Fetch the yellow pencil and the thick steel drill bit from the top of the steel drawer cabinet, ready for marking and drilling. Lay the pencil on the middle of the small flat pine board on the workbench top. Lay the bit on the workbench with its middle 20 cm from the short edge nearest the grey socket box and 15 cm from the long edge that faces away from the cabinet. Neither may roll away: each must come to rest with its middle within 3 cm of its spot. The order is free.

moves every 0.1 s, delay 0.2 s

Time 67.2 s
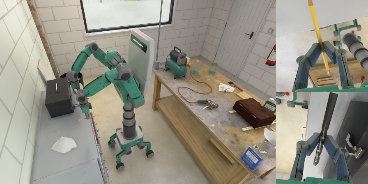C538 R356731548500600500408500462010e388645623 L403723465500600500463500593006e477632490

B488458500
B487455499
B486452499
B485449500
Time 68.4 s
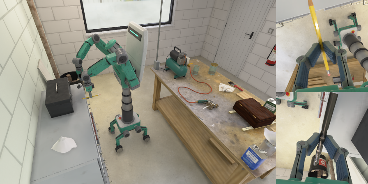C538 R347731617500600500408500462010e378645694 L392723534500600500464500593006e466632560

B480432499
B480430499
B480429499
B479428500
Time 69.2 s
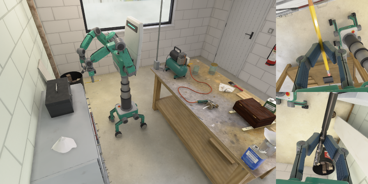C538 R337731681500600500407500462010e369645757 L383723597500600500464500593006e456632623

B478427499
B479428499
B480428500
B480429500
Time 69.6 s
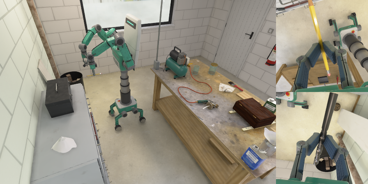C538 R333731714500600500407500463010e365645790 L378723631500600500465500594006e452632656

B479430499
B480431499
B480432499
B480433499
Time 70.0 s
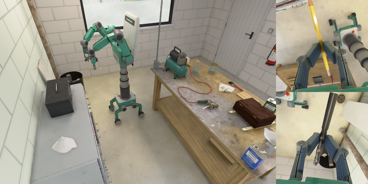C538 R328732746500600500407500463010e361645822 L373723663500600500465500594006e447632687

B481435499
B482437500
B482439500
B483441499
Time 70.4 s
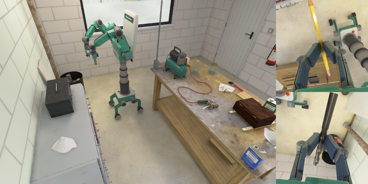C538 R324731776500600500407500463010e357645852 L369723693500600500465500594006e443632717

B484443499
B484445500
B485448500
B486451499
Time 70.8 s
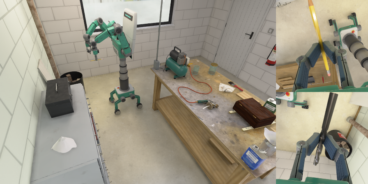C538 R321731803500600500407500463010e354645878 L365723719500600500465500594006e440632743

B487454499
B487456500
B488459500
B489463499
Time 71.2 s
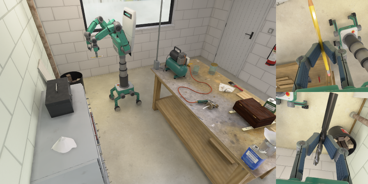C538 R318731825500600500407500463010e351645899 L362723742500600500465501594006e437632764

B490466499
B491469500
B492473500
B493477500
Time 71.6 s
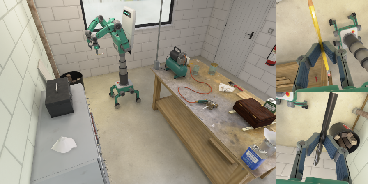C538 R316731842500600500407500463010e349645915 L360723758500600500465501594006e435632780

B494480500
B495483500
B496487500
B498491500
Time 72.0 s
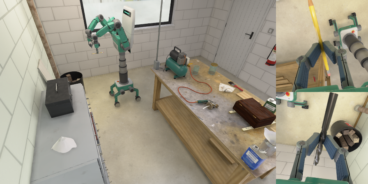C538 R314731852500600500407500463010e348645924 L359723769500600500465501594006e434632789

B499494500
hold
hold
hold
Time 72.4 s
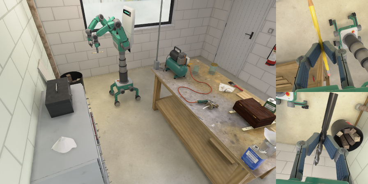C538 R314732856500600500407500463010e347645927 L358723772500600500465501594006e433632792

B499500500
B496500500
B493499500
B489499500
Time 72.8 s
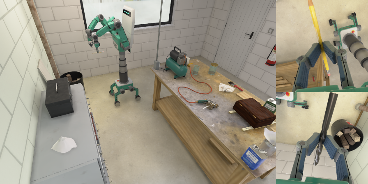C538 R314732855500600500407500463010e348645927 L359723772500600500465500594006e434632792

B485500500
B481500500
B478500500
B475500500
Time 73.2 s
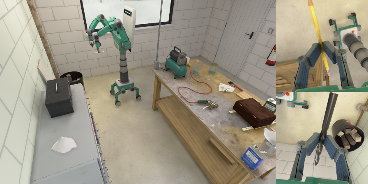C538 R319732858500600500407500463010e354645930 L363723774500600500465500594006e439632795

B471500500
B468499500
B465499500
B461499500
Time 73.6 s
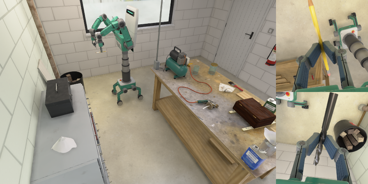C538 R329732862500600500407500463010e365645935 L374723779500600500465500594006e451632800

B458500500
B455500500
B452499500
B449499500
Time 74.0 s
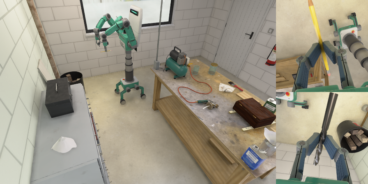C538 R345731870500600500407500463010e381645942 L390723786500600500465500594006e467632807

B447499499
B444499499
B441499500
B439500500
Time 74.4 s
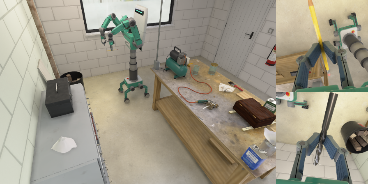C538 R366731879500600500407500464010e402645952 L410723795500600500466500594006e488632817

B437500500
B435499500
B433499500
B432499500
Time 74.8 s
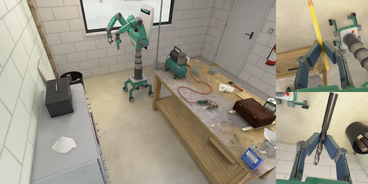C538 R390731890500600500407500464010e427645963 L435723806500600500466500594006e513632828

B430499500
B429499500
B427499499
B426499499
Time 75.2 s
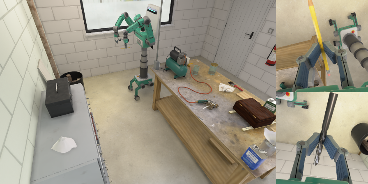C538 R418731902500600500407500464010e455645976 L462723819500600500465500594006e541632840

B425498500
B425498500
B424499500
B424499500
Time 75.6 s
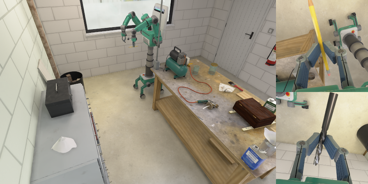C538 R448731916500600500407500464010e485645989 L492723832500600500466500594006e570632854

B424499500
B424499500
B424499500
B424499500
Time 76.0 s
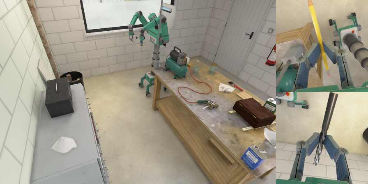C538 R478731930500600500407500464010e515645999 L522723846500600500466500594006e601632867

B425499499
B426499499
B427499500
B428499500
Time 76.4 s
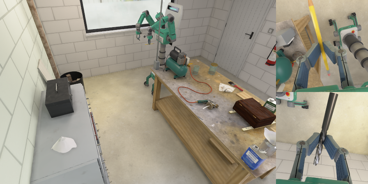C538 R508731943500600500407500464010e545645999 L552723859500600500466500594006e630632881

B429499500
B430499500
B432499500
B434499500
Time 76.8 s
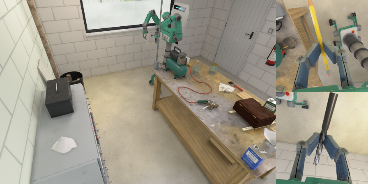C538 R537731956500600500407500464010e574645999 L581723872500600500466500594006e659632893

B436499500
B437499500
B439499499
B442499499
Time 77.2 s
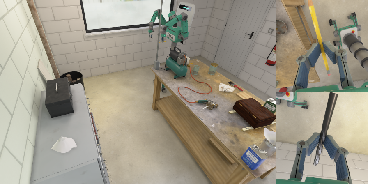C538 R563731968500600500407500464010e600645999 L607723884500600500466500594006e685632905

B445499500
B447499500
B450500500
B453500500
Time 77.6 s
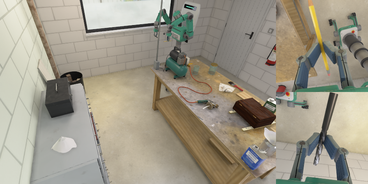C538 R586731978500600500407500464010e622645999 L630723894500600500466500594006e707632915

B456499500
B459499500
B462500500
B465500500
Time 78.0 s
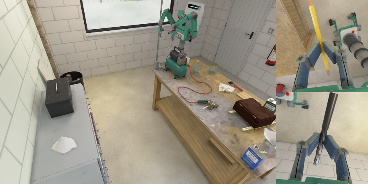C538 R604731986500600500407500464010e640645999 L648723902500600500466500594006e725632923

B468499500
B472499500
B475500500
B479500500
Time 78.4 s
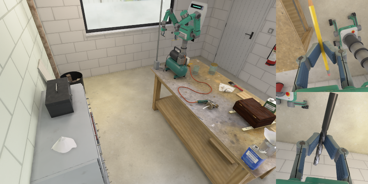C538 R618731992500600500407500464010e653645999 L662723908500600500466500594006e738632929

B483500500
B486500500
B489500500
B493500500
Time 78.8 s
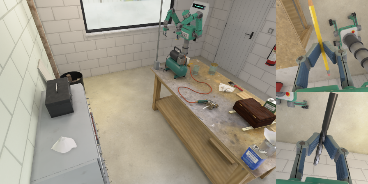C538 R626731996500600500407500464010e660645999 L670723912500600500466500594006e745632932

hold
hold
hold
hold
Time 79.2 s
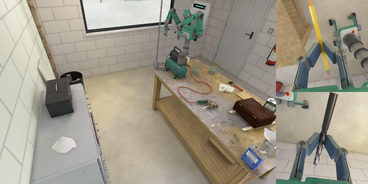C538 R628731997500600500407500464010e662645999 L672723913500600500466500594006e747632932

hold
hold
B497503500
B491508500
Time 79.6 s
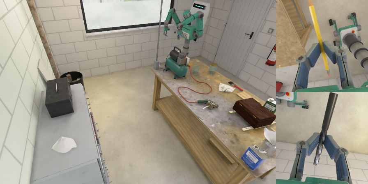C538 R628731997500600500407500464010e662645999 L672723913500600500466500594006e747632932

B484515501
B477522501
B471529501
B465535502
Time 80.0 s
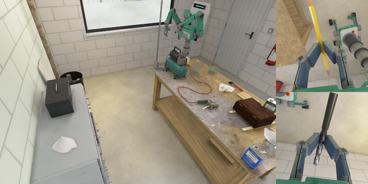C538 R633732996501600499407500464010e670645999 L677722912501600499466501594006e755632929

B460539502
B457542502
B454545502
B451546502
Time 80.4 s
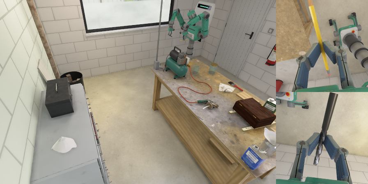C538 R655732985500600500407500463010e692645999 L699723902500600500465500594006e778632920

B450547502
B452547503
B453546503
B455543502
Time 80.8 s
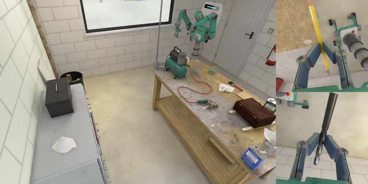C538 R683731975500600500407500463010e719645999 L728723892500600500465500594006e806632911

B458540502
B463536502
B468531502
B475525501
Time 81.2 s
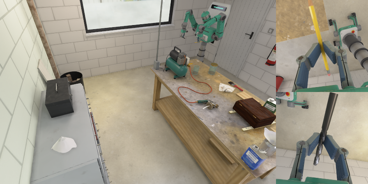C538 R708731964500600500407500462010e743645999 L754723881500600500464500593006e830632902

B481518501
B488511501
hold
hold
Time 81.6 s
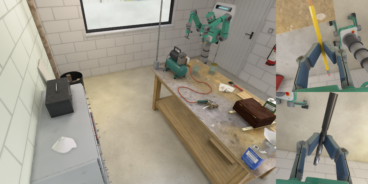C538 R722731959500600500408500462010e754645999 L768723876500600500464500593006e842632898

hold
hold
hold
hold
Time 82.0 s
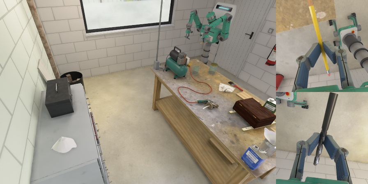C538 R721732960500600500408500462010e754645999 L767723877501600500464501593006e842632899

hold
hold
hold
hold
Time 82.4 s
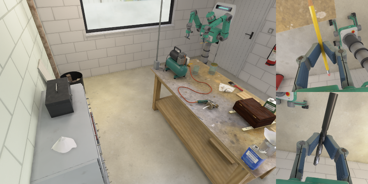C538 R722731959500600500408500462010e754645999 L768723876500600500464500593006e842632898

L501498502 B500500500
B500503500
B500509500
B500515500
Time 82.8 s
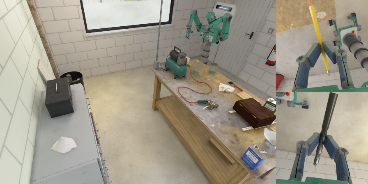C538 R722731959500600500408500462010e754645999 L768723876500600500464500593006e843632897

R503498497 B501522500
B501528500
B501534500
B501538500
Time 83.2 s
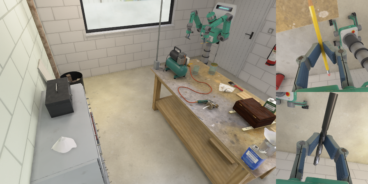C538 R724732953500600499408500462010e758645999 L770722871501600499464501593006e846632889

B501543500
B501548500
B501553500
B501557500
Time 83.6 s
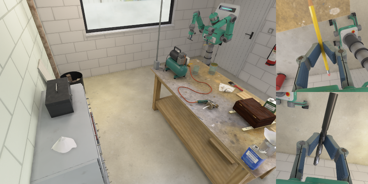C538 R732732936500600500408500462010e765645999 L778723853500600500464500593006e854632871

B501561500
B502564500
B502567500
B501570500
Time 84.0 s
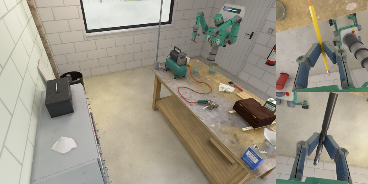C538 R742732913500600500408500462010e776645981 L788723830500600500464501593006e864632848

B501571500
B502572500
B502573500
B502574500
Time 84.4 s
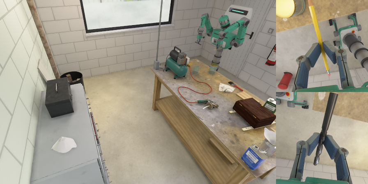C538 R754731885500600500408500462010e788645953 L800723802500600500464500593006e876632819

B502573500
B502572500
B501570500
B501568500
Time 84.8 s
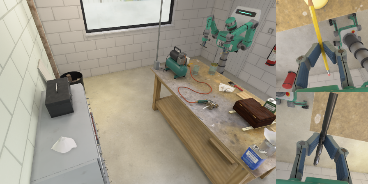C538 R766732855500600500408500462010e800645924 L812723772500600500464500593006e888632790

B502566500
B502563500
B501560500
B501556500
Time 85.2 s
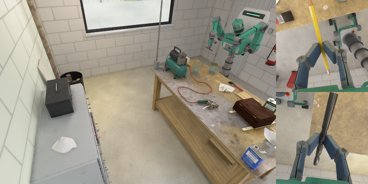C538 R778731828500600500408500462010e812645897 L824723745500600500464500593006e900632764

B501552500
B501546500
B501541500
B501536500
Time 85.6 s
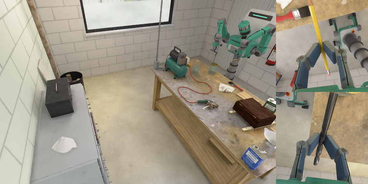C538 R788731806500600500408500462010e821645877 L834723723500600500464500593006e909632743

B501531500
B501525500
B500519500
B500512500
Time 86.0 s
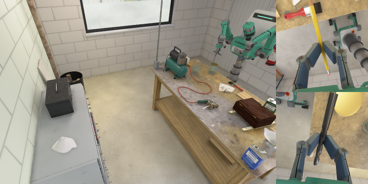C538 R793731792500600500408500462010e826645864 L839723709500600500464500593006e914632730

B500506500
hold
hold
hold
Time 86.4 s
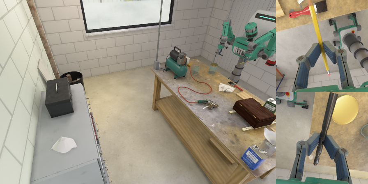C538 R795731788500600500408500462010e827645861 L841723705500600500464500593006e915632727

hold
hold
hold
hold
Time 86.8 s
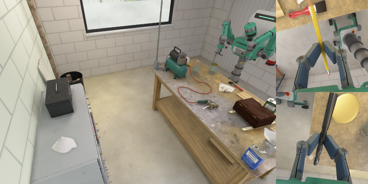C538 R795732789500600500408500462010e827645861 L841723706500600500464501593006e915632727

hold
hold
R500499503 L501499500
R496501507 L501501493500504500500
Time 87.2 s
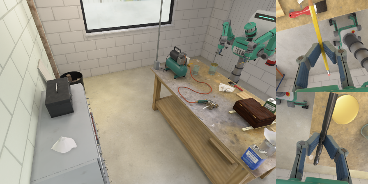C538 R795731788500600500408500462010e827645860 L841723705500600500464500593006e916632727

R490503512 L500504484500508500500
R484506517 L499507475500511500500
R479509522 L499510467500514500500
R476511525e484509514 L499511462500517500500
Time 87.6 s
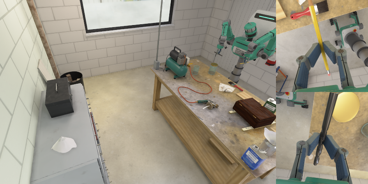C538 R792733791500600500408500462010e825645863 L841724700500600500471500596006e915634720

R475511527e483510515 L500512459499519501500
R474511528e485511515 L500512458499519501500
R474512529e485511514 L500512458499519500500
R474512528e485512513 L500512458499519500500
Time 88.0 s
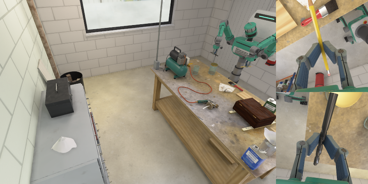C538 R781738802500600500408500462010e819649870 L840730682500600500497500600006e914641705

R474511527e486512513 L499512459499518500500
R475513528e485514512 L499513459499518500500
R476515527 L499512459499519501500
R476518526 L500513461499519501500
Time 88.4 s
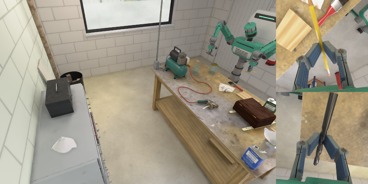C538 R769744813500600500408500462010e814653877 L840736663501600500525500597006e913651692

R478520524 L500513464500519500500
R479522523 L499514468500519500500
R480526522e483521506 L499515471499519501500
R483529519 L500519472499518501500
